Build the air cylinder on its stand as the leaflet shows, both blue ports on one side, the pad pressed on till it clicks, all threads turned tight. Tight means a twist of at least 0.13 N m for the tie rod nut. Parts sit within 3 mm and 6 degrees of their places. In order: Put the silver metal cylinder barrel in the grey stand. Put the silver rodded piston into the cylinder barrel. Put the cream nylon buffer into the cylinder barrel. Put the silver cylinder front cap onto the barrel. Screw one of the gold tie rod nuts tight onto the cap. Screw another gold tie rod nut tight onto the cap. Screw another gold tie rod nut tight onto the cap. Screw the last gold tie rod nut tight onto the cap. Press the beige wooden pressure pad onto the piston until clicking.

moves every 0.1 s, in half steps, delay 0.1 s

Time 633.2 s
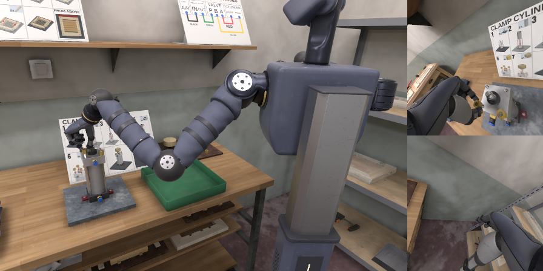C522 R608572571500600500504500600096t515488623i521606624m504606625r487607622l472604602e683547531 L396602459500600500597500477005t515468624i516441625m507455562r490457556l478458551e479592415

L500514500
hold
hold
L502500500
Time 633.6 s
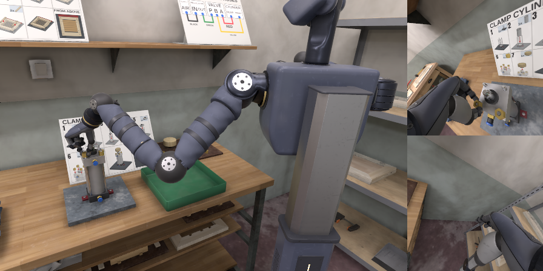C522 R608572571500600500504500600096t515488623i521606624m504606625r487607622l472604602e683547531 L396605459500600500597500477005t515467624i516441626m507455562r490457556l478458551e480593415

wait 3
L500498500t501494498i501507498
L502498500t500501500i500501500
L510498496t500501500i500498500
L518498495t500502500i500497500
L524498507t500504500i500498499
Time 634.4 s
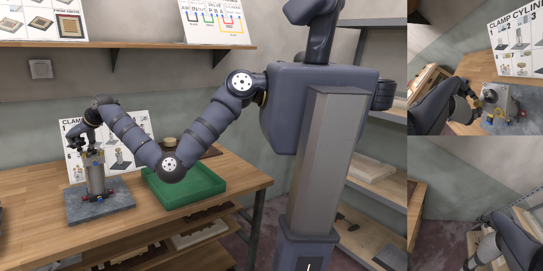C522 R608572571500600500504500600096t515488623i521606624m504606625r487607622l472604602e683547531 L397605458500600500597500476008t515468624i515436626m507455562r490457556l478458551e481593415

L529500515t500505500i500499499m500500502r500501502l500501501
L536500506i500502498m500501507r500502506l501502505
L535498486i501505498m500501509r500501504l500501504
L520498469m500501507r500503504l501502504
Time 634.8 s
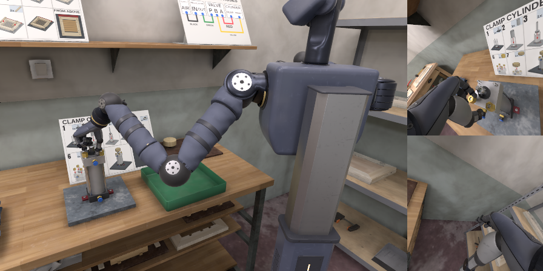C522 R608572571500600500504500600096t515488623i521606624m504606625r487607622l472604602e683547531 L403605460500600500597500476016t515473624i515429626m507456567r490459559l478460554e483595414

L498500458i500505499m499500505r500501505l501501504
R498498496 L476502465i499501500l501501504
L463504486r500499503
L467502516i499497501
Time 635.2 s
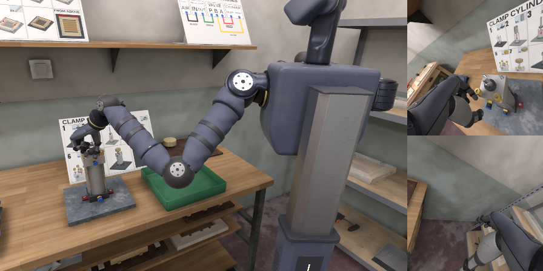C522 R608571570500600500504500600096t515488623i521606624m504606625r487607622l472604602e683547531 L402604453500600500597500477012t515473624i516436624m506457573r490460565l479461559e486595412

L482500535m500500501r500500501e477488511
L506498538i500498501
R504500500 L527498529
L538498508
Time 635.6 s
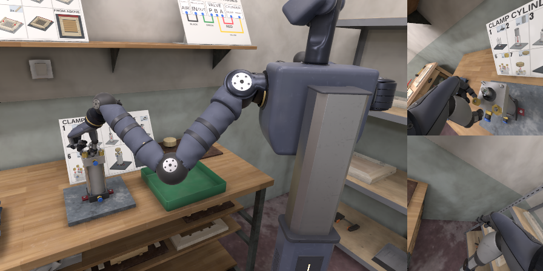C522 R607572571500600500504500600096t515488623i521606624m504606625r487607622l472604602e683547531 L399605460500600500597500477016t515473624i515429626m506457574r490460566l479461559e482593414

L535498486i500505499
L520500467i500506499
L500500458
L478502465i499501499
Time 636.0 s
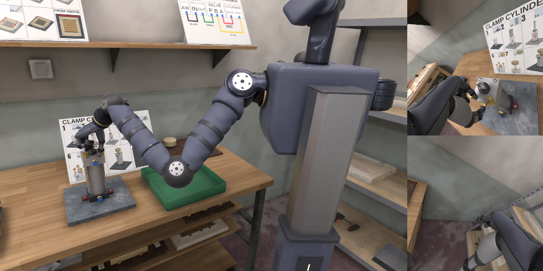C522 R608572571500600500504500600096t515488623i521606624m504606625r487607622l472604602e683547531 L405604457500600500597500476012t515474624i516436625m506457574r490460566l479461559e486595412

L463502484i499498500
L467502512i499497500
L482502535i499496501
L506500538
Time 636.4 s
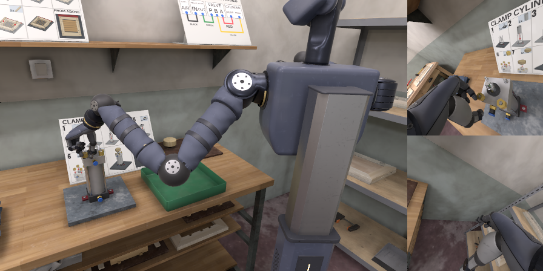C522 R607571570500600500504500600096t515488623i521606624m504606625r487607622l472604602e683547531 L398605455500600500597500477013t515473624i515434625m506457574r490460566l479461559e483593412

L527498531
L538498508
L537498486i501505499
L520500467i501506499
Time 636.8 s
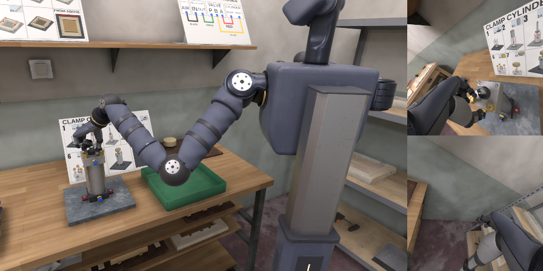C522 R608572571500600500504500600096t515488623i521606624m504606625r487607622l472604602e683547531 L403605460500600500597500476016t515473624i515428626m506457574r490460566l479461559e483594414

L500500458i500506499
L478500463
L465502484i498498501
L467502512i499497500
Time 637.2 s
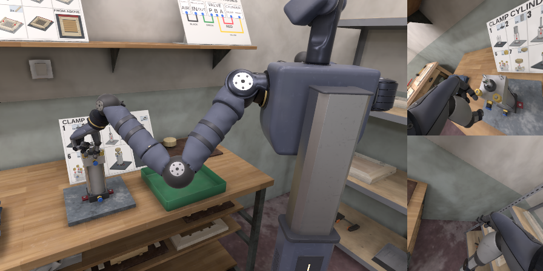C522 R608572570500600500504500600096t515488623i521606624m504606625r487607622l472604602e683547531 L402604453500600500597500476012t515474624i516437625m506457574r490460566l479461559e486595411

L482502535i499497500
L506500538i500498500
L527498531
L538498508
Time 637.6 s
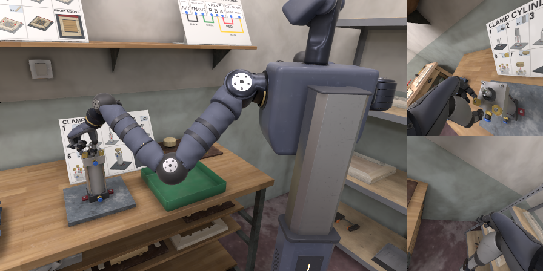C522 R607572571500600500504500600096t515488623i521606624m504606625r487607622l472604602e683547531 L399605460500600499597500477016t515473624i514429626m506457574r490460566l479461559e482593414

L537498484
L520498467i500504500
L498500460
L476502467
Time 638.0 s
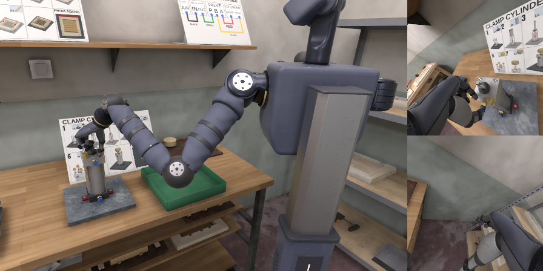C522 R608572571500600500504500600096t515488623i521606624m504606625r487607622l472604602e683547531 L405604457500600500597500476013t515473624i516435625m506457574r490460566l479461559e486595412

L465502486i499498500
L469502515i499496500
L482502535
L506500538e490496508
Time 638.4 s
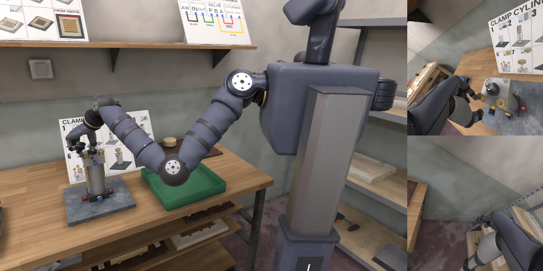C522 R607572570500600500504500600096t515488623i521606624m504606625r487607622l472604602e683547531 L398605455500600500597500477013t515473624i515434625m506457574r490460566l479461559e483594413

L527498531
R504500500 L538498508i501503500
L537498486
L520498467i500506499
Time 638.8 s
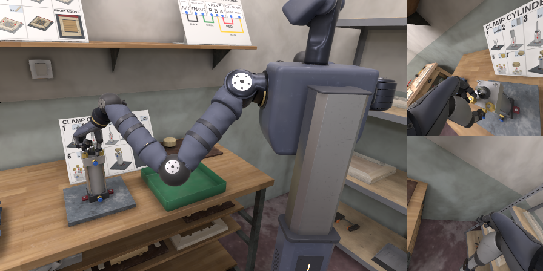C522 R608572571500600500504500600096t515488623i521606624m504606625r487607622l472604602e683547531 L403605460500600500597500476016t515473624i515428626m506457574r490460566l479461559e483594413

L498500458i499505499
L478502465i498502499
R496498498 L465502486i499499500
L469502515i500498500
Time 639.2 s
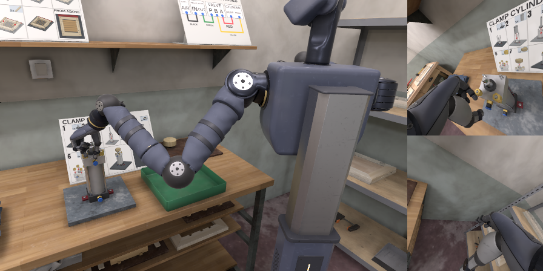C522 R608571570500600500504500600096t515488623i521606624m504606625r487607622l472604602e683547531 L402605454500600500597500476012t515474624i515436624m506457574r490460566l479461559e486594411

L480502533i500497501
L487502527
L489504515
hold
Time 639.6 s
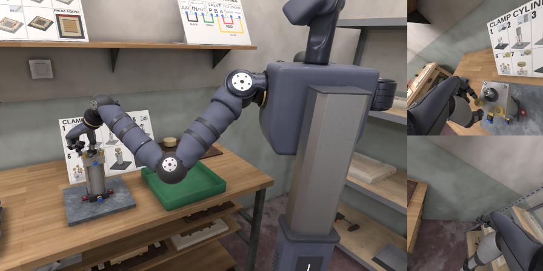C522 R608572571500600500504500600096t515488623i521606624m504606625r487607622l472604602e683547531 L397605458500600500597500477014t515473624i515433625m506457574r490460566l479461559e481593414

hold
R500500498
hold
hold
L508496498
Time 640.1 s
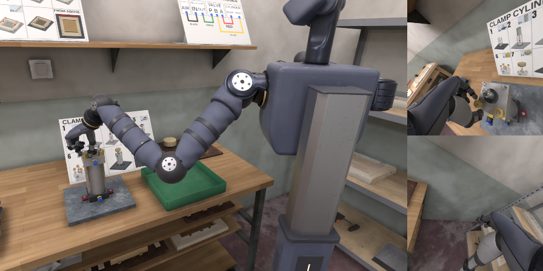C522 R608572571500600500504500600096t515488623i521606624m504606625r487607622l472604602e683547531 L396606458500600500597500477014t515473624i515433625m506457574r490460566l479461559e481593414

L516494497
L524494507
L527498517
L532500508
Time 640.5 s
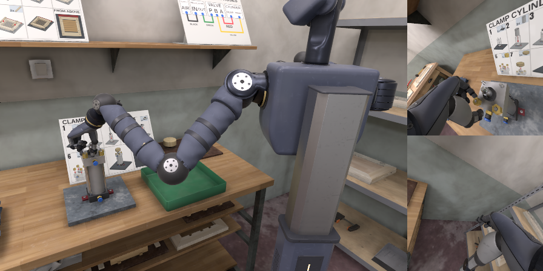C522 R608572571500600500504500600096t515488623i521606624m504606625r487607622l472604602e683547531 L399605459500600500597500477016t515473624i515429626m506457574r490460566l479461559e482593414

L533500488i500506499
L520500469i500507498
L500498458i499507498
L478500465
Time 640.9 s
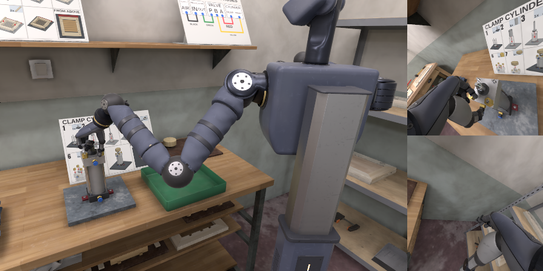C522 R608572571500600500504500600096t515488623i521606624m504606625r487607622l472604602e683547531 L405605459500600500597500476013t515474624i516434625m506457574r490460566l479461559e486595412

R496498498 L463502486i499499500
R498500502 L467502516i500498501
L482500535i500497501
L506498536
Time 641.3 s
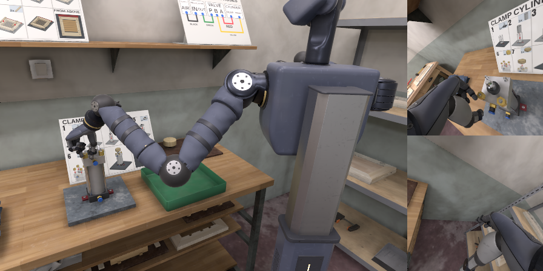C522 R607571570500600500504500600096t515488623i521606624m504606625r487607622l472604602e683547531 L399605454500600500597500477013t515474624i515435625m506457574r490460566l479461559e483593412

L527498527
L536500508
L535500488i500506499
L524500465i500507499e523500477
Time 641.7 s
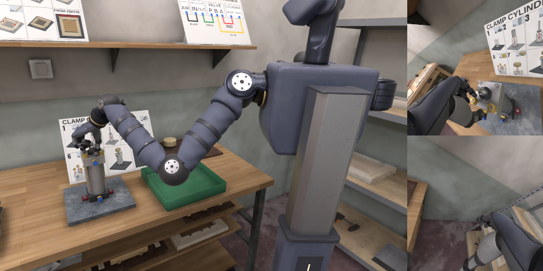C522 R608572571500600500504500600096t515488623i521606624m504606625r487607622l472604602e683547531 L402605460500600500597500476017t515474624i515427626m506457574r490460566l479461559e483595414

L506500452i499508499
R498498494 L478500457
L459502482i499500500
R496500502 L463502516i500498500
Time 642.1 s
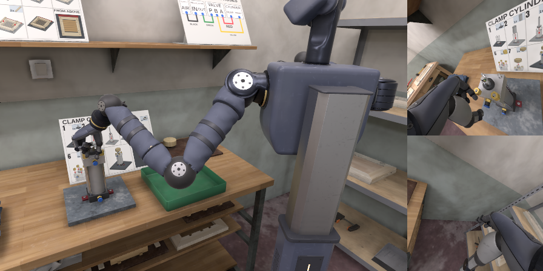C522 R608572570500600500504500600096t515488623i521606624m504606625r487607622l472604602e683547531 L403605453500600500597500476013t515474624i515435625m506457574r490460566l479461559e486594410

R500502506 L484500541
L510498543
L529498527
L536498504
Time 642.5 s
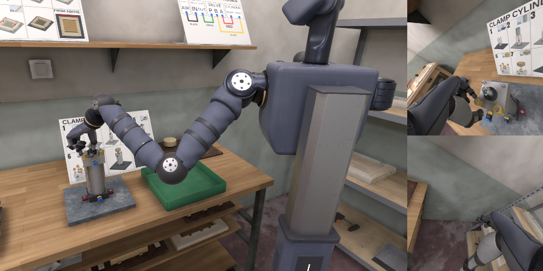C522 R607572571500600500504500600096t515488623i521606624m504606625r487607622l472604602e683547531 L398605459500600500597500477015t515474624i515431626m506457574r490460566l479461559e482593414

L533500484
L520500465i500504499
L502500454
R500498496 L476500459i498502500
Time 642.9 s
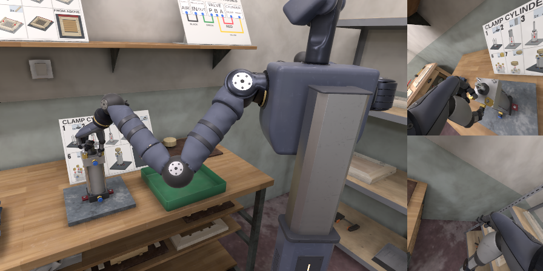C522 R608572571500600500504500600096t515488623i521606624m504606625r487607622l472604602e683547531 L405605459500600500597500475014t515474624i517432625m506457574r490460566l479461559e486595412

R498498494 L459500482
L465502516i499499500
R500502504 L484502539i500499500
L508498538
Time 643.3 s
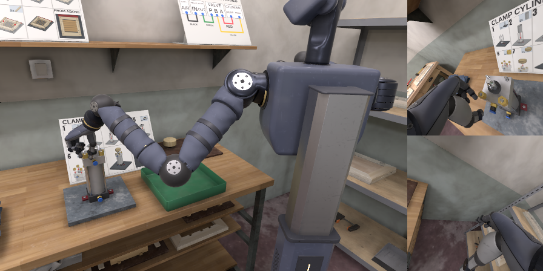C522 R608571570500600500504500600096t515488623i521606624m504606625r487607622l472604602e683547531 L398605454500600500597500477014t515474624i515434625m506457574r490460566l479461559e483593412

L529496527
L536498504
L533500484i500504499
L520502465i500507499
